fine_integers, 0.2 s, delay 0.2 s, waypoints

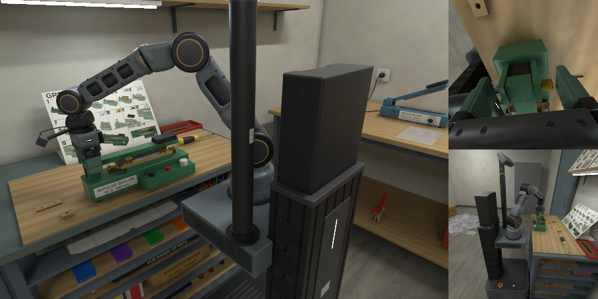R 362 378 119, 0 0 -100, 100 -3 0, 88. Base. Camera -452 576 467, 68 -62 -39, -68 -74 -2
36239,37755,11894,-22541,-21796,-13,8817,0,0,0

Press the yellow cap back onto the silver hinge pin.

36128,37593,14252,-22653,-21786,-22,8815,14,3,0
